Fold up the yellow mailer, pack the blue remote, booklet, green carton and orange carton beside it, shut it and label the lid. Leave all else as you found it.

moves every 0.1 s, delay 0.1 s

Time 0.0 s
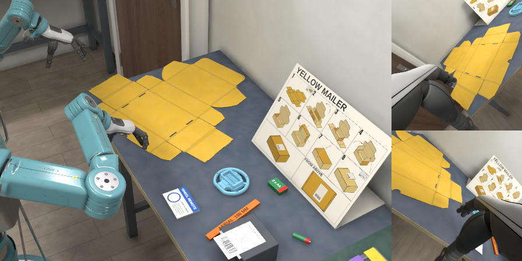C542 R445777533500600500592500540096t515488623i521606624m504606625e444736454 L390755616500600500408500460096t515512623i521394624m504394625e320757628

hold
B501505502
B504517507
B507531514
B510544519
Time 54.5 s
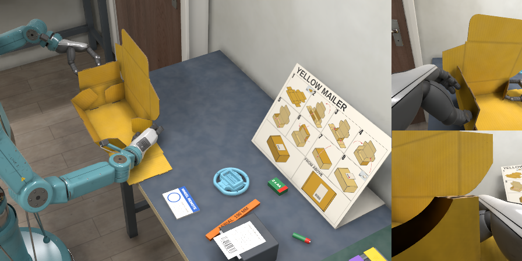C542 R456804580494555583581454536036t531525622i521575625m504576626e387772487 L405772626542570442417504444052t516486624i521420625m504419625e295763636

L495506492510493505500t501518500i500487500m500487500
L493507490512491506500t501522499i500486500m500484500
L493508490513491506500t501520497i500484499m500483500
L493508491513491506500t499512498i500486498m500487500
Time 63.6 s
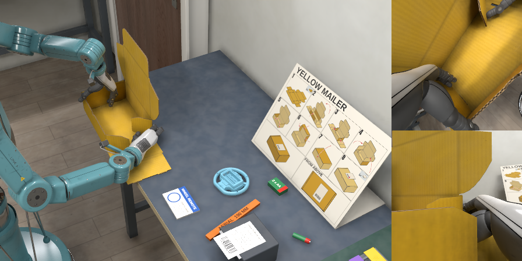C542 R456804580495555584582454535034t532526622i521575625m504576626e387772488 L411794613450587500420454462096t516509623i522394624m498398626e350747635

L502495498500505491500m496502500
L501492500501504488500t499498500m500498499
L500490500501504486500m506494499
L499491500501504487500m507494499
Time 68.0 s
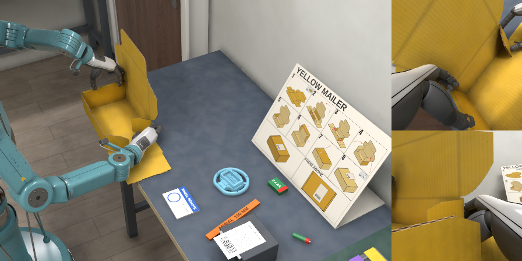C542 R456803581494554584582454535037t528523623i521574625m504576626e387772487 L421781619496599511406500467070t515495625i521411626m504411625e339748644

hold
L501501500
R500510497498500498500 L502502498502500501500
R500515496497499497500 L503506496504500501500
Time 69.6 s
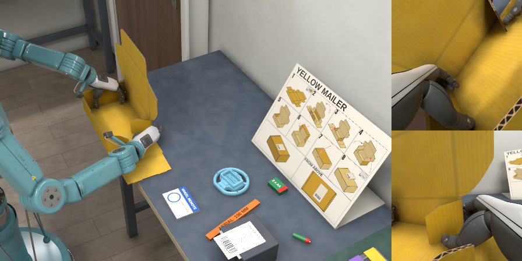C542 R455802580479559578588476541041t518519624i521574625m504576626e402764477 L421802620497599515406502467070t515498624i520414625m504411625e335755640

R506495498496493513500 Lt501497500i502495500
R510499495497488511500 Li502494500
R512499493498486509500t500498500i500505500m500505500 Lt501497500i502494500
R512498490498488507500 Lt501496500i502493500
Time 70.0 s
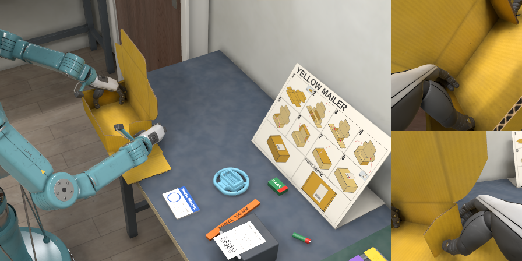C542 R457800577457557570583496555046t515515624i521575625m504576626e411759479 L421803620497599515406502467070t515497624i520413625m504411625e335755640

R513497481493495502500t500498500i500505500
R515496472488503497500
R513494472487507493500 Lt501495501i502492500
R509494480489508491500e507483471
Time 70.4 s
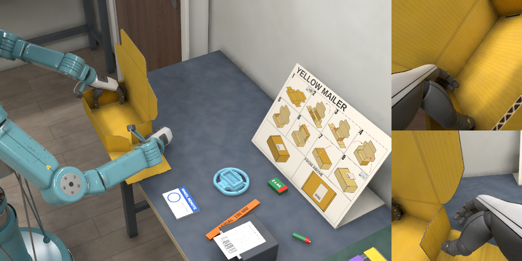C542 R462798568456565562583502556051t515514624i521580625m504580626e415753471 L421803620497599515406502467070t515497624i520413625m504411625e334755640

R505496491494505493500e504489483 Lt501495501i503491499
hold
hold
Lt501495501
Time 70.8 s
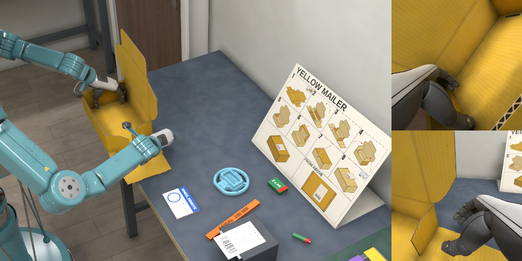C542 R464797564466573559586499551052t515514624i521580625m504580626e416750467 L421803620496599515406501467071t515497624i521410625m504411625e335755640

hold
Li502494500
hold
R502502502 Lt501495500
Li502495500
hold
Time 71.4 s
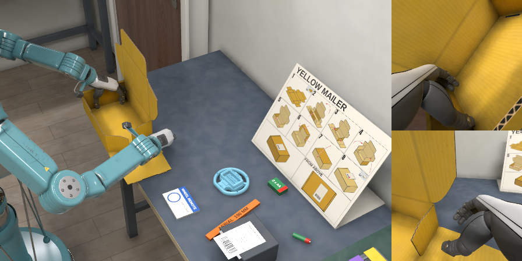C542 R464797564465573560586499551052t515514624i521580625m504580626e416750467 L421802620496599515406501467071t515496625i521410625m504411625e335755640

Lt501494500
hold
R493500497496501498500t500495500i500505500m500505500
R478497491491502495500t500489500i500510500m500510500 Li501496500
R466495488488503492500t500485500i500515500m500515500
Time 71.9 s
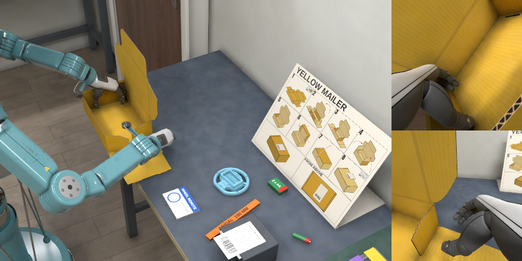C542 R461797563468576557587499550057t515511624i521583625m504583626e415749463 L421803620496599515406501467071t515497624i521410625m504411625e334755640

R464494487487504490500t500485500i500514500m500514500
R470495499488504491500 Lt502493501
R478498519489502493500i500504500
R482500534489501495500
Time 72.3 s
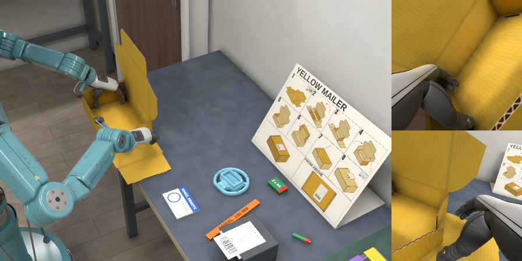C542 R447795560481588544589496546089t515495625i521599625m504598626e409754461 L421803620496599515406501467071t515496624i521410625m504411625e335755640

R483500538489500495500 Li502497500
R483501538489500495500
R483501538488500494500
R487501530490500495500t504500500
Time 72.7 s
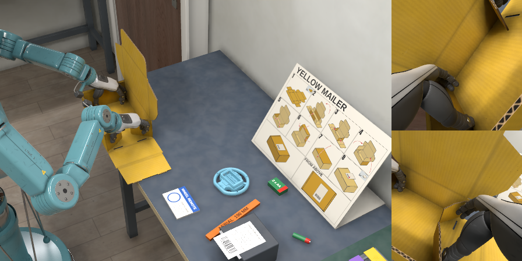C542 R440795574489595529589496546089t512495624i520599625m504599626e409761481 L421803620496599515406501467071t515496624i521410625m504411625e335755640

R494501515t504499500i501501500 Li501497501
Rt503498500 Lt502492501
Rt503498500 Li501498500
R506502493503500502500
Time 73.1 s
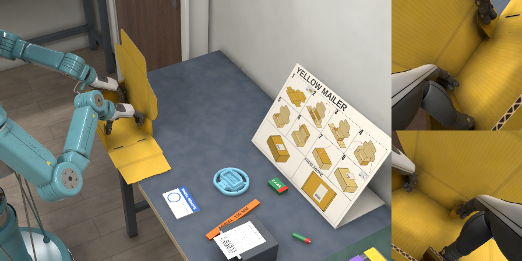C542 R438795579493597522589496546089t516495625i521599626m504599626e409761486 L421802620497599515406502467071t515496625i521410626m504411625e334755640

R514502477508500505500
R519502464512499507500e502488449
R522502459514499507500t499498499e501482445 Lt502492500e499500501
R522501459514499507500t499499500
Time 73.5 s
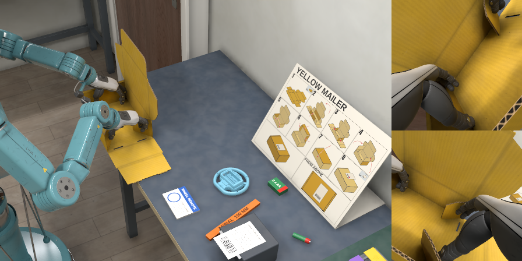C542 R444795567484592537589496546090t517494625i521599626m504599626e409757467 L421802620496599515406501467071t515496625i521410625m504411625e335754640

R523502459514499508500t498500500 Lt503492500
R518502468511500506500
R511501484t499501500 Li501499500
hold
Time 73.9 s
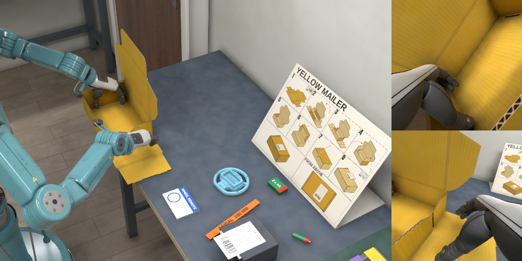C542 R450795554478584550589496546091t515494625i521599626m504599626e409749453 L421803620496599515406501467071t515496624i521410625m504411625e335754641

hold
hold
R501501501 Lt503491500i501500501
R502502494503502499500t500505500i500495500m500495500
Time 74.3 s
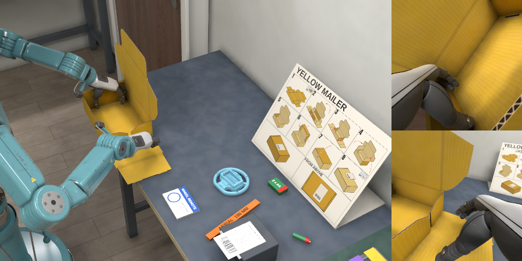C542 R451795554478584550589496546090t515494625i521599626m504599626e409749453 L421803620496599515406501467071t515496624i521410625m504411625e335754641

R505503480508506496500t500510500i500489500m500490500
R507504470511509494500t500511500i500489500m500489500
R507505467511509493500t500510500i500490500m500489500
R507506468511509493500t500510500i500491500m500494500
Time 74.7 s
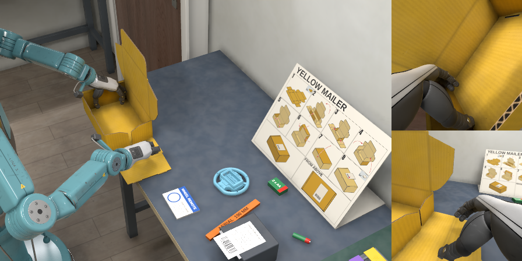C542 R453795543490577563592483534067t516506625i521587626m504587626e399748444 L421802620497599515406502467071t515496624i521410626m504411625e335754641

R507506467512509493500t500503500i500496500m500495500
R507506467512509493500t500502500i500496500m500496500 Li502500500
R507506467511510493500t500502500
R507507468511510493500 Li502501500
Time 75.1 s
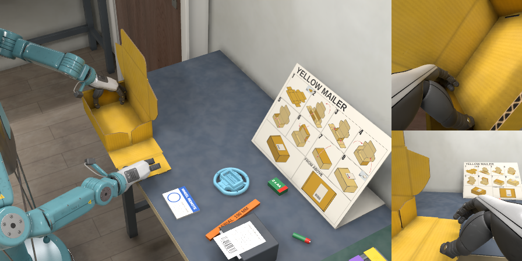C542 R456797529507565576593469518056t516511625i521581626m504581626e384751439 L421802620497599515406502467071t515496624i521410626m504411625e335754641

R506507468512510493500t500499500 Lt503491501i501501500
R504515477509507495500t500503499i500496499m500497499
R501530495504504498500t500501500i500500499m500499500
R498529512t500503500i500499500m500499500
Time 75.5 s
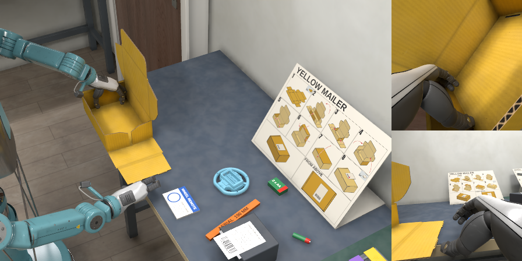C542 R458803520520554582592461503051t516513624i521578625m504579625e377756441 L421802620496599515406501467071t515496624i521410625m504411625e335754641

R492514521500500500500t499500500i500502500m500501500
R490493522 Li501501500
R493470520i500501500
R495453519 Li501502500
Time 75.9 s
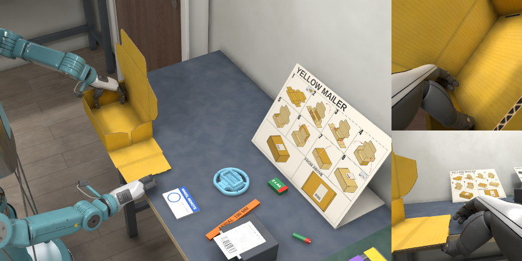C542 R455800528520553582592460503053t514513624i521580625m504581625e372759445 L421803620496599514406501467071t515496624i521410625m504411625e335754641

R493449520t501500500 Li501502501
R493455523499499503500 Lt503490501
R493465526497497508500t502501500
R493474528496495512500 Lt503490500
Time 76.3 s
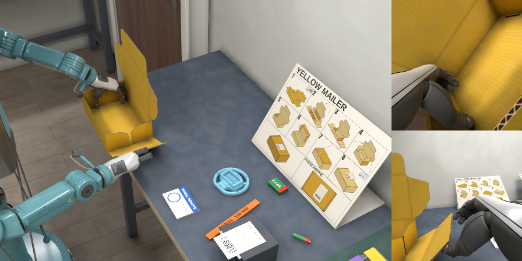C542 R451781537516556581594465506053t514513624i521580625m504581625e370761446 L421802620496599514406501467071t515496625i521410625m504411625e335754641

R493480529494494515500e530499504
R492486530493492515500
R490491530492490512500t502501500
R488495531492487510500 Li501503500
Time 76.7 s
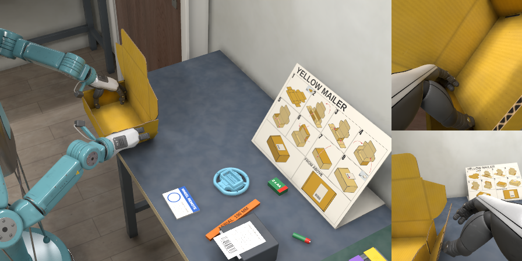C542 R445774551492566574597488522051t515515624i521580625m504580625e384760449 L421802620496599515406501467071t515496624i521410625m504411625e335754641

R487497532492485508500
R490499524494487506500t502499500
R496500512
Rt501498500 L497514502i500503501
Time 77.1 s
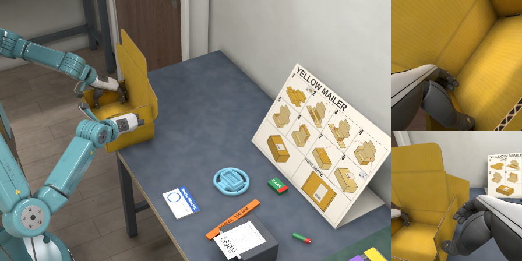C542 R441774558477570567593496536051t516515624i521580625m504580625e396758454 L421803620496599515406501467071t515496624i521410625m504411625e335754641

R501500501500500500500
R501501501
R498503501497502498500t501492500i500505500m500505500 Lt504489501
R492506501492505496500t500485500i500511500m500511500
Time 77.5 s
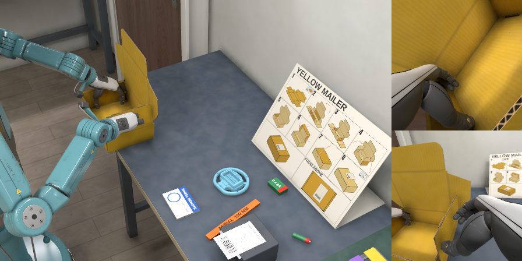C542 R440774558478572566593496535054t516512624i521581625m504581625e396758454 L421803620496599515405501467071t515496624i521410625m504411625e335754641

R488507501488508494500t500478499i500516500m500515500
R488508501487510493500t501475497i500517500m500517500
R489509500487510492500t500483497i500513499m500516500 Li501504501
R489509500487509492500t499495499i500508499 Lt504489500
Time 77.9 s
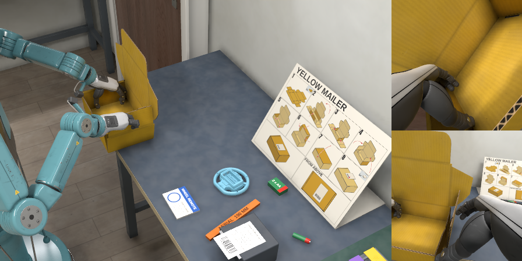C542 R435778557496585552597490523096t516484622i521603625m504604626e390765461 L421802620496599515405501467071t515496625i521410626m504411625e335754641

R490508501486509493500t499502501i500507498
R493508502486511495500i500505498
R498507505487512496500
R503506507488512497500 Li501504500
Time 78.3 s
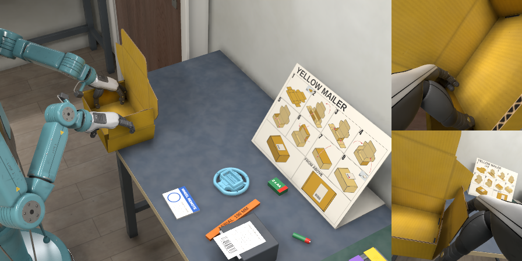C542 R433781557510593535599486509096t515487623i521607624m504606626e386770472 L421802620497599515405502467070t515496624i521410626m504411625e335754641

R504505508489513497500i501501499e503507535
R501505509490513496500
R498506508493512494500
R495507507495512491500
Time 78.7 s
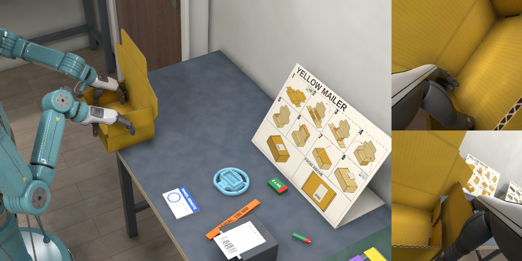C542 R433783560523595521597478492096t515487623i521604625m504606626e385773485 L421802620496599514406501467071t515496624i521410625m504411625e335754641

R496506509496506489500
R502503514496496488500i500505498 Lt503488500
R505501516496489490500
R502500517494486494500 Li500505500
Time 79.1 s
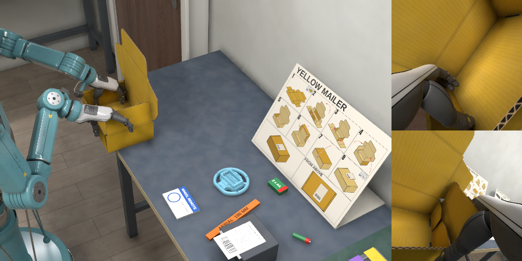C542 R433783564536592517593464497096t515487623i521606624m504606626e385773488 L421802620496599515406501467071t515496624i521410625m504411625e335754641

R499501514494488497500
hold
Li500505501
Ri501503499
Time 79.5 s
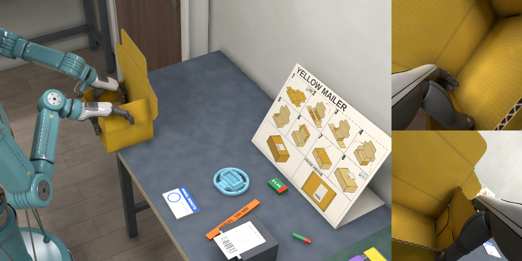C542 R433783567537591516592461509096t515487623i521606624m504606626e387772488 L421803620496599514406501467070t515496624i521410625m504411625e335754641

hold
R501501505497496501500
R501503511493490502500 Li501505501
R501504514490485504500i500499500e517494504
R501505516490484505500e519493505
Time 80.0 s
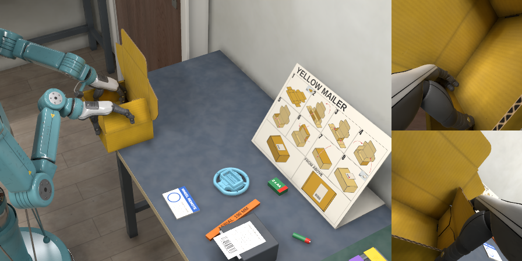C542 R433784569534593514591464519096t515487623i519610623m504606626e391771489 L421802620496599515406501467070t515495624i521410626m504411625e335754641

R501507515491485508500i503498501e517493507 Li501506500
R501509514492486513500i504497501
R502509511492488515500i504496502
R502510508490491515500t500501500i502497501 Lt503490501
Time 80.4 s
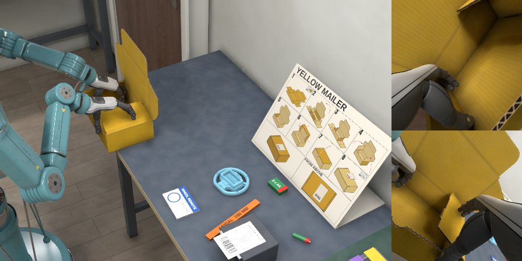C542 R432786575519598508589480542096t515487623i522607623m503608625e397768492 L421803620496599515406501467070t515495624i521410625m504411625e335754641

R502511506488493515500i499499501m502497501
R503511505487493515500
R502512503487494515500m501496501e518488518
R502512501487495515500t501502501m500496501e524483514 Lt502491500i501506501
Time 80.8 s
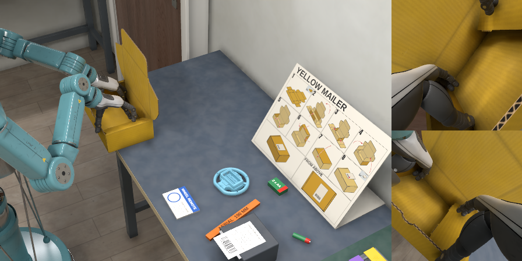C542 R431790577496599490584509554096t515487622i521606624m505608625e403765500 L421802620496599514406501467070t516495625i521410625m504411625e335754641

R502511500486495515500e526480513
R502511499486495514500m499497500e522481515
R502512498486496514500t500504501e518482515
R503512496485499513500m498498500e516482516
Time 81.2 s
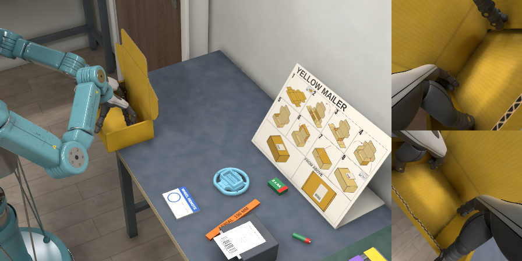C542 R430793576480594472576533556096t517485622i521605624m505605625e413756507 L421802620496599514406501467070t516495624i521411626m504411625e335754641

R505510493487502509500t498505501e513485512 L497516502
R507506492491505503500e509491505 L497518502
R507503492494507498500m499500501e506494500 L496519502t502491500i501506500
R508502491495508496500t497504501m497500501e505495497 L496519503
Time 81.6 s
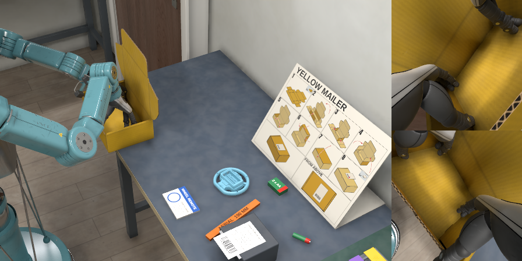C542 R431795573470586459573548548096t516488623i521605624m507605625e417752510 L421802620497599514406502467070t515496624i521411626m504411625e335754641

R509502490495508496500m496500501e505496496 L495519504
R510503488495508496500t498504501e506496496 L494519505t501491501
R510502488495508495500m493499500e505496497 L494519506
R510502490495508495500m492499500 L494519507
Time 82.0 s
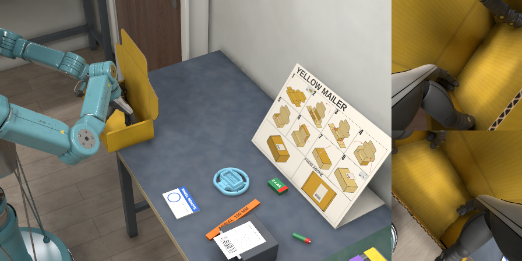C542 R432795570471586457580546539096t515489623i522605624m509607626e419750509 L421802621496599514406501467070t517496624i522411625m504411625e335754641

R508502493496507497500t499504500m492498500
Rm490498500 L493519506t499490501
R506503495496503500500t500503500m489498500 Li499505501
R506504494495503503500t501502500m488498500e503496502 Lt497491500
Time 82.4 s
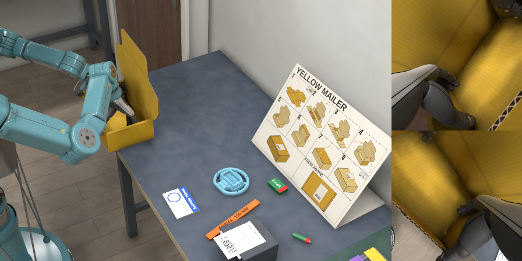C542 R432795570470585457581546536096t514491623i522606624m509607625e419750510 L421802621496599513405501467070t518495625i523411625m504411625e335753641

R506505494495504503500e504495502 Li498506501
Rt501501500 Lt496492500
Rm489497501 L494520506502499502500
Rt501501501 Lt496492500
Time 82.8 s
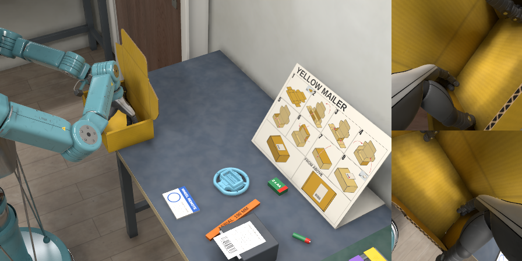C542 R432795570468584455579550536096t515491622i521605624m507607625e420748511 L421802621497599513405501468070t517495625i522410626m504410625e334754641

Rm488497501 Li498506500
Rt502501500m488496501 Lt495493500
Rt502502500m488496501
Rm487496501 Li498507500
Rm487496501 Lt495493500
Rm487496501
Rm487496501 Li499506500
Rm487496501 Lt494493500
Rm486496501
L494519507t494494500
Li500505501
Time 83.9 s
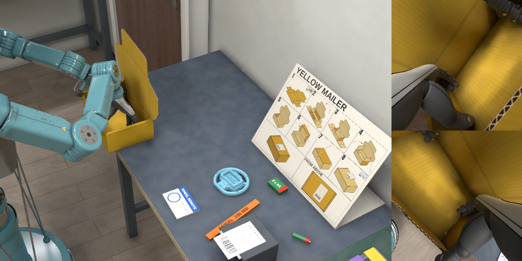C542 R432795571468584456579550537096t516491622i521605624m504606626e420748511 L421803621497599513406501467069t516495624i520412625m504410625e335754641

Rm487496500
Lt493494500
hold
Li500504500
Rm487496500
Lt492494500i501504500
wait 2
Li501503501
Lt491494500
hold
Rt500501501m486495500
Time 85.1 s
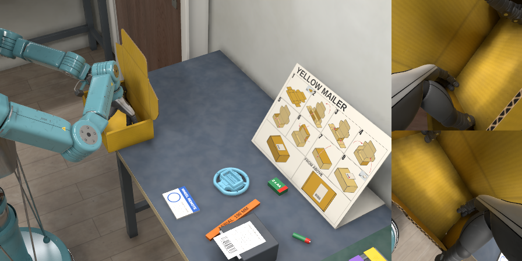C542 R432795571468584456578550537096t516491622i521605624m504607625e420748511 L421802621497599513406501466069t516495625i521412626m504410625e335754641

hold
Lt491495499i500502500
R506504492497505499500 L494519506
R505503495499501498500 L496517503
